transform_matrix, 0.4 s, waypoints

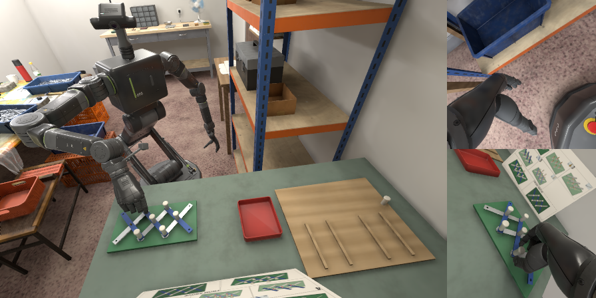R 599 -404 892, 3 -1 -100, 97 -24 3, 14, tips 15 26 124, 15 68 126, 7 43 74, -10 40 66, -22 39 59. L 103 400 347, -26 -48 -84, -57 -62 54, 96, tips 15 12 123, 21 -106 124, 4 -106 125, -13 -107 122, -28 -104 102. Base. Camera 1095 -513 1472, -52 56 -65, 77 64 -6
right matrix: 0.244 0.969 0.026 0.599 0.970 -0.244 -0.012 -0.404 -0.005 0.028 -1.000 0.892; gripper: 0.014; thumb: 0.015 0.026 0.124; index: 0.015 0.068 0.126; middle: 0.007 0.043 0.074; ring: -0.010 0.040 0.066; little: -0.022 0.039 0.059
left matrix: 0.779 -0.569 -0.264 0.103 -0.618 -0.624 -0.478 0.400 0.107 0.535 -0.838 0.347; gripper: 0.096; thumb: 0.015 0.012 0.123; index: 0.021 -0.106 0.124; middle: 0.004 -0.106 0.125; ring: -0.013 -0.107 0.122; little: -0.028 -0.104 0.102
base: 0.000 0.000 0.000

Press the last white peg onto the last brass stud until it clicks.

right matrix: 0.388 0.922 0.019 0.603 0.922 -0.387 -0.010 -0.448 -0.002 0.021 -1.000 0.938; middle: 0.006 0.043 0.074; ring: -0.010 0.041 0.066; little: -0.021 0.039 0.059
left matrix: 0.778 -0.570 -0.263 0.103 -0.618 -0.624 -0.477 0.400 0.108 0.534 -0.839 0.347
